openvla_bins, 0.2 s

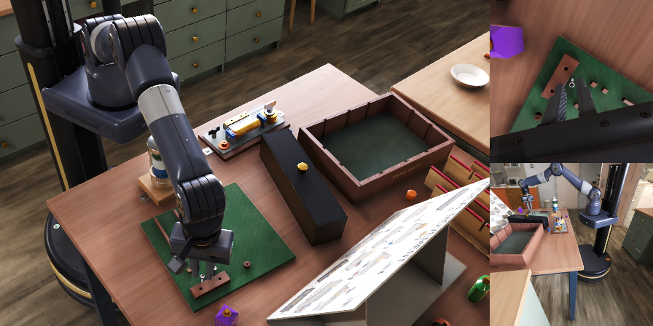R -83 215 985, -5 70 72, -99 -15 8, 17. Base. Camera 1745, 5 -70 -72

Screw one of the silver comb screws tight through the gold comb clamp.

128 131 131 128 128 128 40 128 128 128
